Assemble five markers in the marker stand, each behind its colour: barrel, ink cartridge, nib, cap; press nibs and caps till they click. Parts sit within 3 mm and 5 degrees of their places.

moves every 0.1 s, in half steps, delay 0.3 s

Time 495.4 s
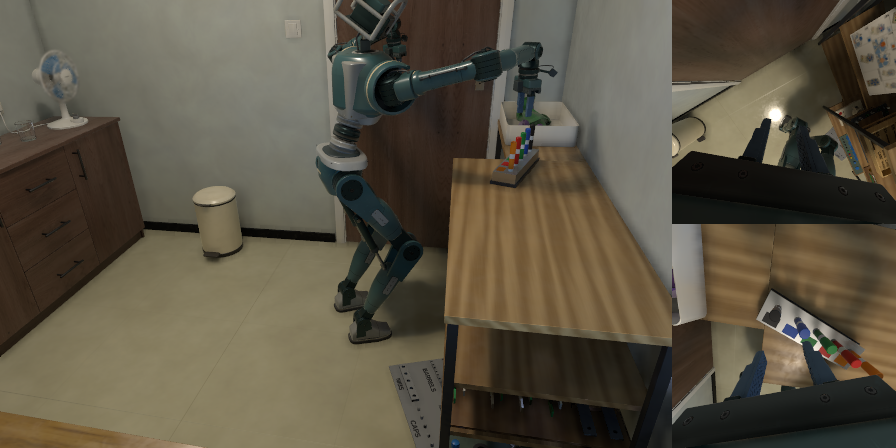C527 R661624694501600499520499402050e611570641 L562608834508600505559499419036e496588857

R390506470499470503500e452510437
R407506476501474502500e460514451
R430506480501480502500e467510464
R461504489e482506481
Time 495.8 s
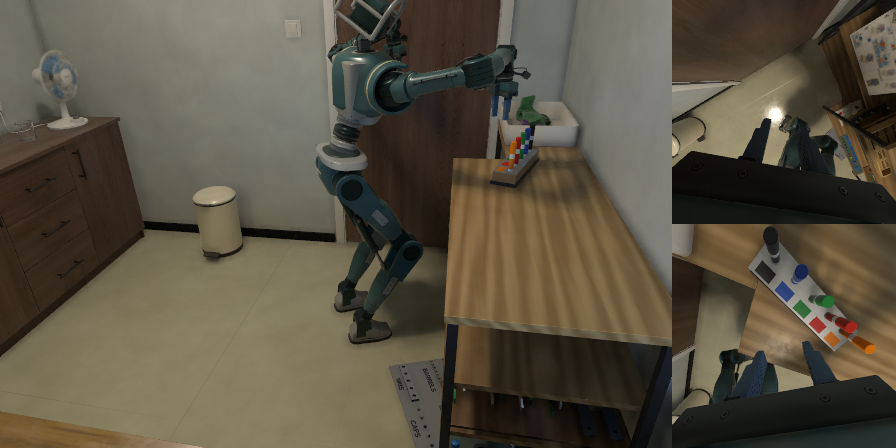C527 R637625687501600500541499409050e601571623 L562608834508600505559499419036e496588857

R488502496499496503500
R500502500
hold
B499500501
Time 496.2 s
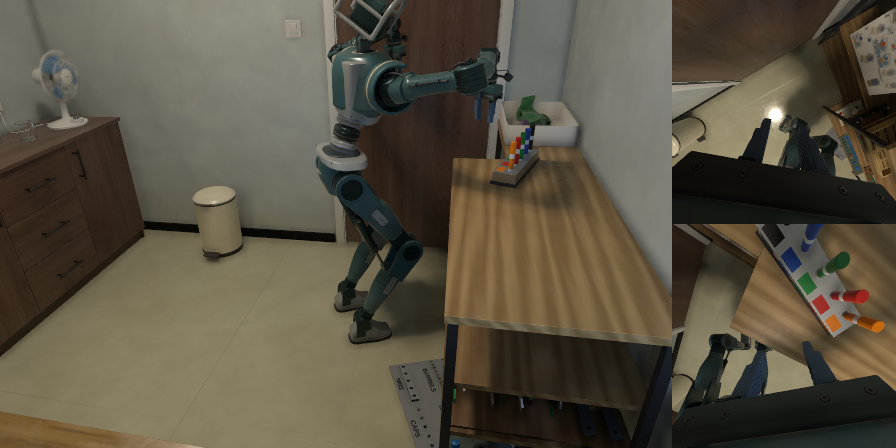C527 R625626683501600500551500414050e593573615 L562608834508600505559499419036e496588857

B497500506
B492501515
B486501526
B480501536
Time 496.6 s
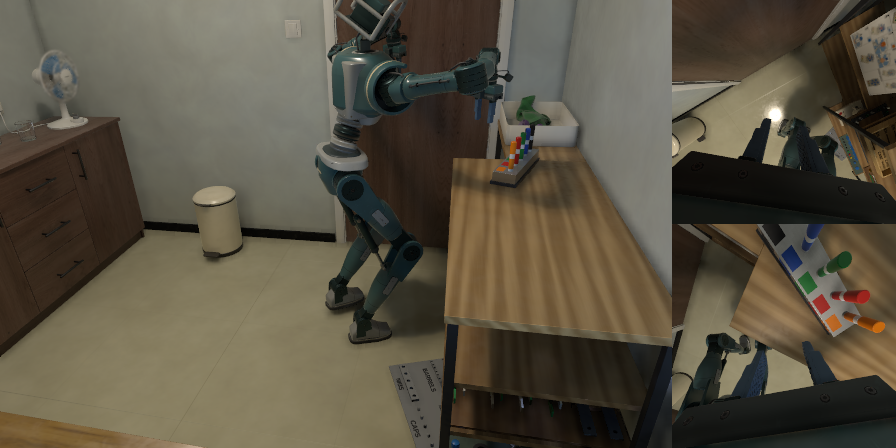C527 R625626684500600500552500414050e594573615 L562608834508600505559499419036e495588857

B475502546
B470502554
B466502562
B463501569
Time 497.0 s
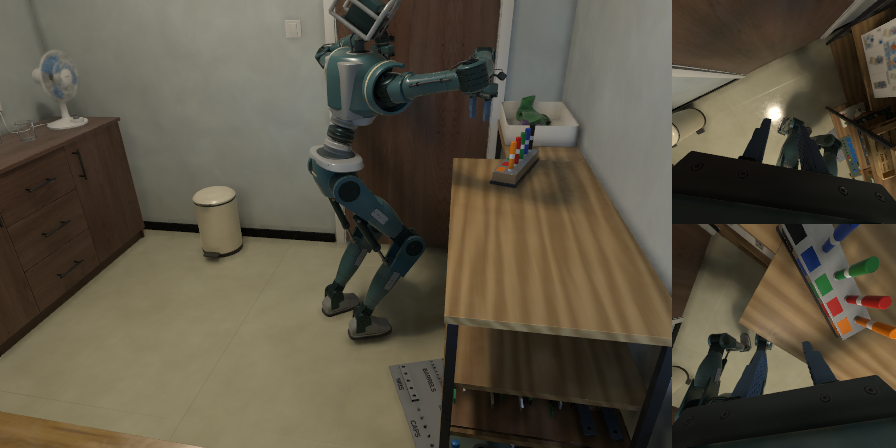C527 R621626692500600500559500419050e596573620 L545608837508600505566499424036e481588854

B460501574
B458501577
B457501579
B457501580
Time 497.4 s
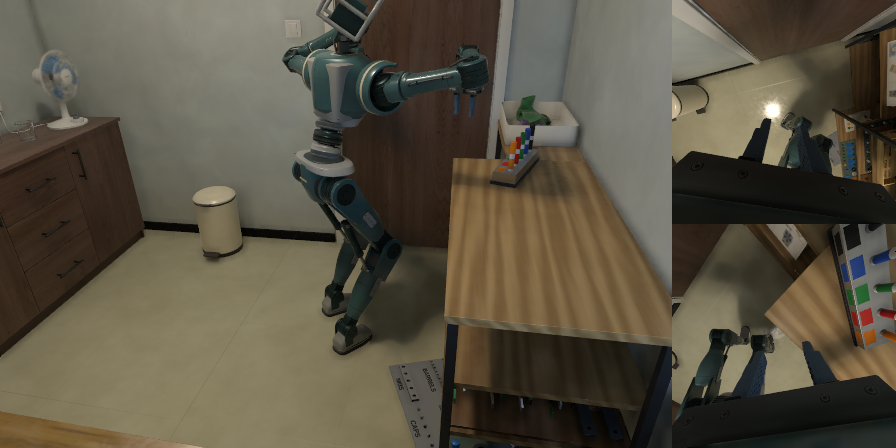C527 R609626711500600499575500434050e600573637 L503608836507600507581499441036e432588837

B457502579
B458502577
B461501573
B464501568
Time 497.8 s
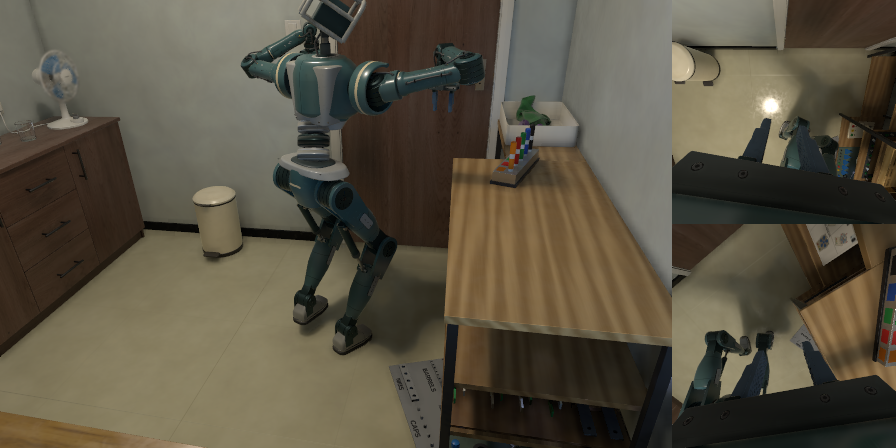C527 R593626727500600499587500451050e601573650 L464608826505600508591499459036e400588816

B467501561
B471502553
B476502545
B481501536
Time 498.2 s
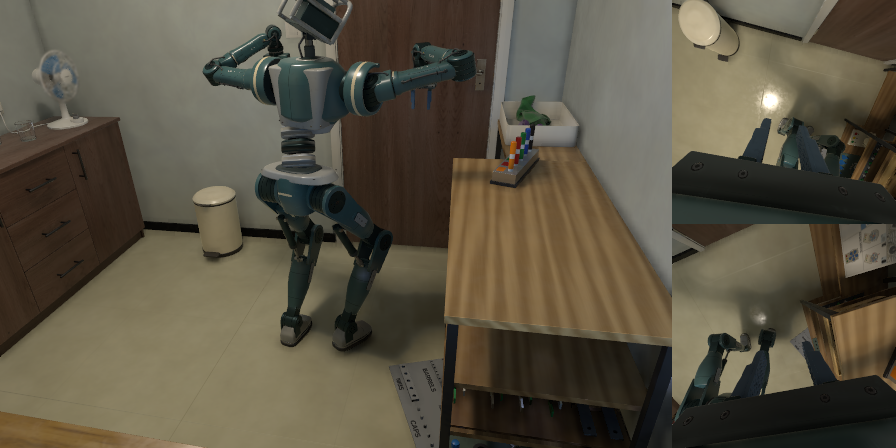C527 R572626740500600499596500473050e597573669 L423608806503600509598499482036e359588776

B486501525
B492501514
B496500506
B492497503
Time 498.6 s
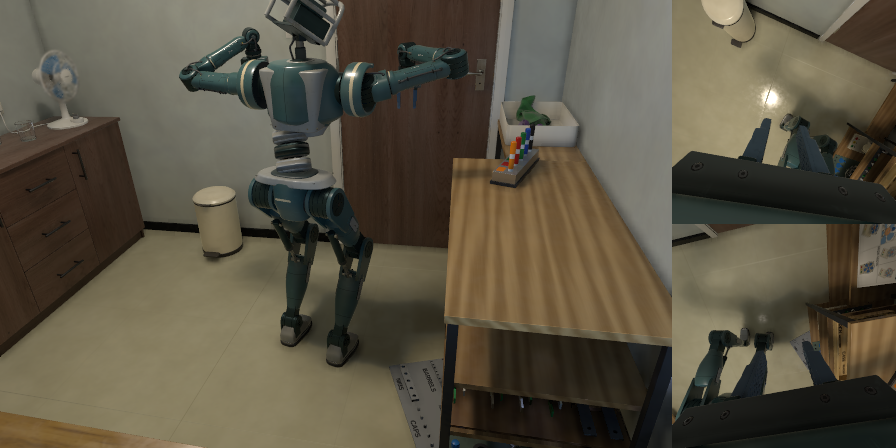C527 R562626744500600500599500483050e594573675 L407608794502600510600499492036e347588760

B482495506
B471492511
B460489516
B452486519
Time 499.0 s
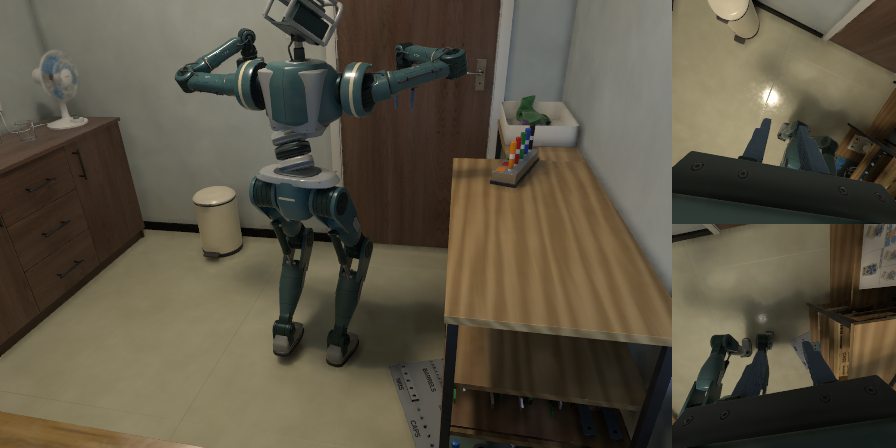C527 R560626743500600499599500486050e594573676 L404608790502600509600499494036e344588753

B445484522
B440482524
B437481525
B436481525
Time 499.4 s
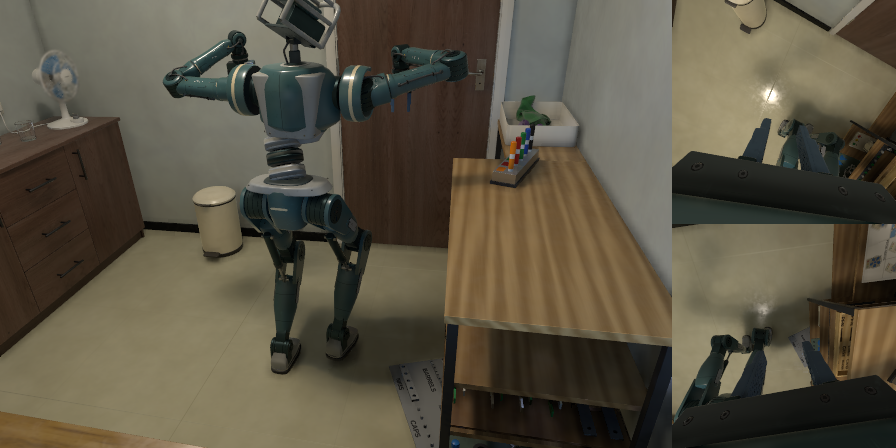C527 R554626727500600499600500491050e591573661 L395608764501600509600499500036e338588724

B437482525
B440483523
B445484522
B452486519
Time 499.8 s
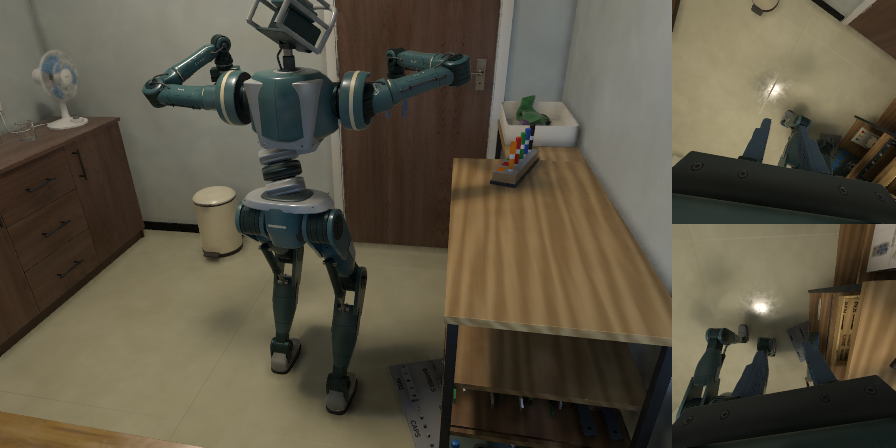C527 R547626705500600500600500499050e589573643 L386608730500600510600499507036e332588686

B460488516
B469491512
B479494509
B490497504
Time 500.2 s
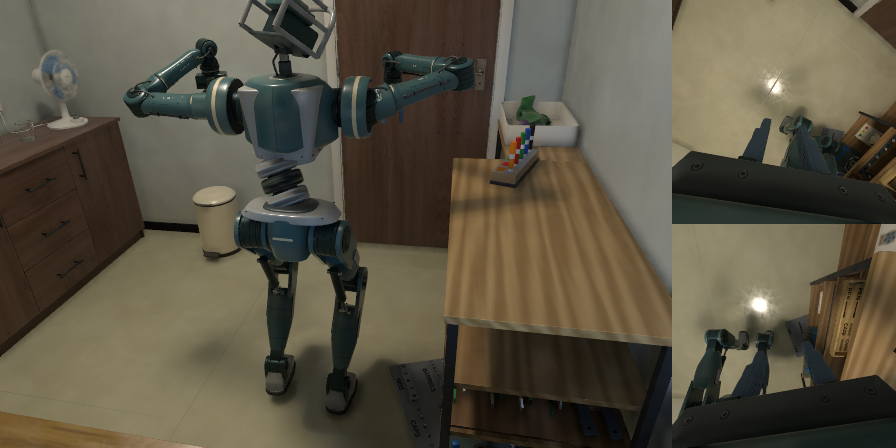C527 R543626689500600500600500504050e589573631 L381608706500600510599499513036e329588661

hold
hold
hold
hold
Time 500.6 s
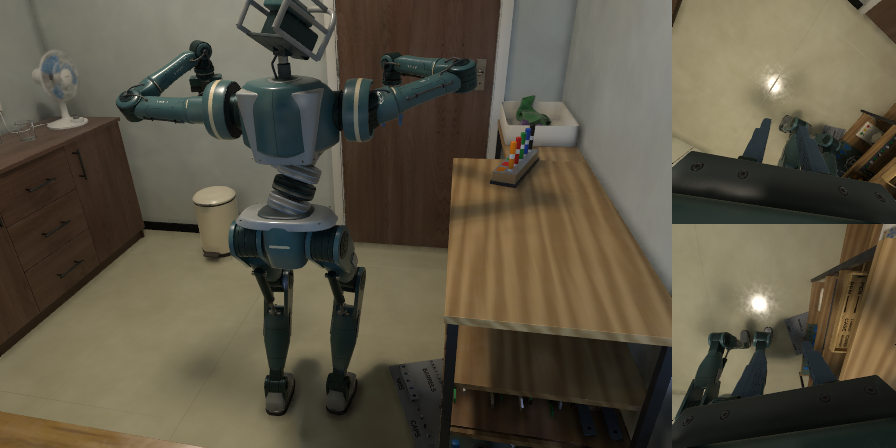C527 R542626683500600500600500506050e589573624 L380608696500600510599499515036e329588648

R502536491500498500494
R503578484
R504608477500496500500
R505620473500494500500
